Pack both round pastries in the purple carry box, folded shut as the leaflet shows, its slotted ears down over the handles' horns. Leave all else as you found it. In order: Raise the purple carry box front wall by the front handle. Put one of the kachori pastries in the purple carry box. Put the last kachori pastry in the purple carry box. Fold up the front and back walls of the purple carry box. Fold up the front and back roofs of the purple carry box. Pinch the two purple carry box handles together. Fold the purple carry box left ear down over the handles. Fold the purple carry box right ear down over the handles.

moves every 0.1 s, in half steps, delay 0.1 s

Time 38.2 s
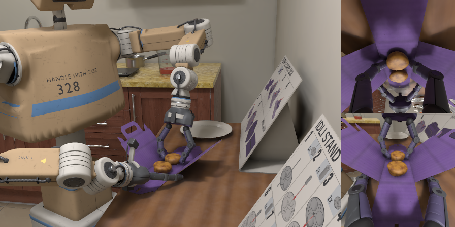C518 R483615474549537579585500447126t500425646i500574647e394580420 L496613495482594471585500448046t500531646i500469646e521530566

L499492501t500505500i500496500
L507494516493500504500t500510500i500490499
L521496541480500511500i500492500
L523498547477500514500
L514498531486500508500t500502500
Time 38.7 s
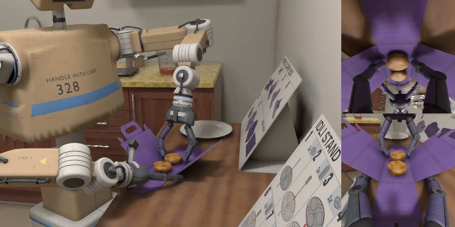C518 R483615474549538579585500447126t500425646i500574647e394580420 L499612501477589461586500448065t500541646i500460647e525533579

hold
L497498500
hold
hold
R501496507 L501500510489500508500t500494500i500506500e507510530
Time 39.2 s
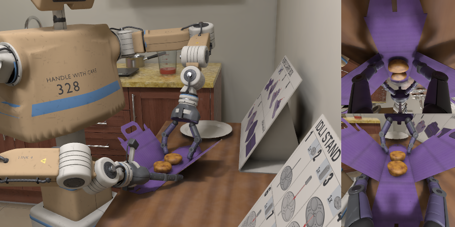C518 R483615474549537579585500447126t500425646i500574647e394580420 L500612502476588460586500448066t500542646i500459647e526534582

R503496511500498500500 L507500516476500515500t500488500i500512500
R504496510 L510500521470500518500t500488500i500512500
L511500520471500517500t500488500i500512500
L507500513481500510500t500488500i500512500
Lt500488500i500513500
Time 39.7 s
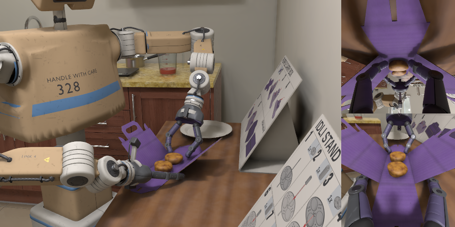C518 R484614476548538579585500448126t500425646i500574647e395580420 L502613505466576444586500448039t500527646i500472647e526541598

Lt500488500i500513500
Lt500494500i500507500
Lt500496499i500506498
R497498503 Lt500496500i500505500
Lt500497499i500505498
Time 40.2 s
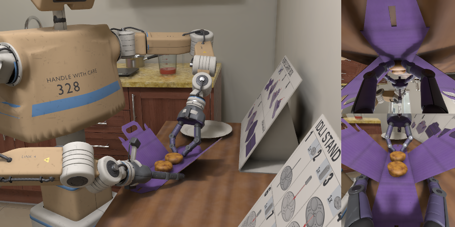C518 R484614476548538579585500448126t500425646i500574647e395580420 L502613505466575443586500448011t500514646i500487646e526541598

L496498501t500497499i500504499
Lt500499500i500502500
Lt500498499i500503499
Lt500501500i500500501
Lt500498500i500503499
R497494500t500512500i500488500 L497504497499500501500t500500501i500501500
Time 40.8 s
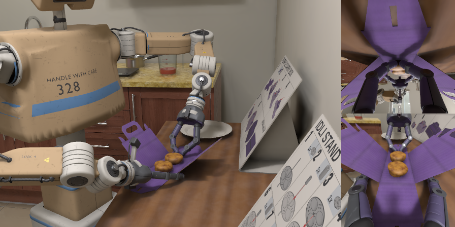C518 R484615476548538579585500448126t500425646i500574647e395580420 L502613505466575443586500448004t500511645i500491646e526541598

R497486500 L494514494494500503500t500496498i500507497
R497472503496500501500t500512500i500489500 L494518494493500504500t500491496i500512494
R497456503490500504500t500499501i500500501 Lt500501501i500497502
R499440504486500508500t500503503i500491504 L496506501
R501434507484500510500t500510504i500480505 L494506503t500505503
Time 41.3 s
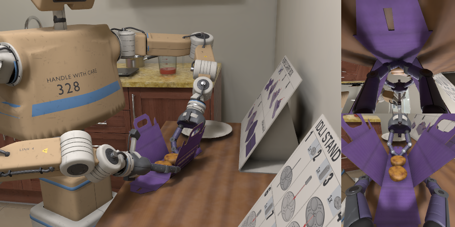C518 R484607476547544577585500448113t500435647i500564648e396576418 L501615504464571440586499448000t500508644i500493645e526544599

R507436513484498510500t500514503i500476504 Lt500505503i500496502
R511440520484498510500t500515501i500480500 Lt500506504i500495502
R514452529484500510500t500512499i500488498
R516462534484500510500t500510498i500492497 Lt500507504i500495502
R519472540486500508500t500512497i500491497 Lt500508503i500495502
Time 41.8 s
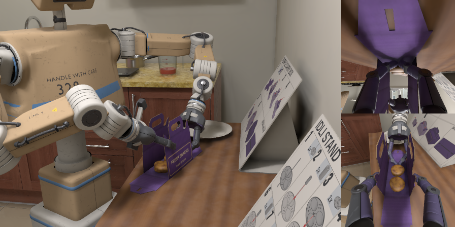C518 R488594482542559569586500448065t500456649i500538649e407567418 L501615504464571440586499448001t500508645i500491646e526544599

R523476544484500510500t500521494i500477492 Lt500509503
R526482547484500510500t500520495i500477492
R529484550484500510500t500522494i500474491 Lt500509503i500495501
R525488548486500508500t500516497i500481495e562450538 Lt500510504i500494502
R519490540483500508500t500514497e550448535
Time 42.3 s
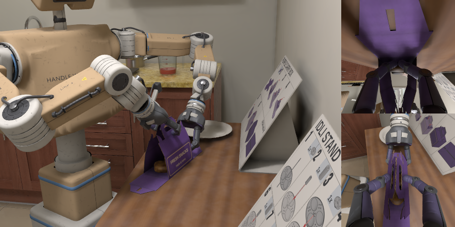C518 R494591493537570562586501448019t500479643i500514642e424556426 L501615504464571440586499448000t500508645i500491646e526544599

R512494527487500507500t500511498i500489498e538456527 Lt500511504
R507498518t500511498i500489498e522474517 Li500493502
R503502509t500510498i500488497e504494504 Lt500512503i500492502
Rt500510498i500488497e501500501 Lt500513503i500491502
R500504503t500510497i500487496
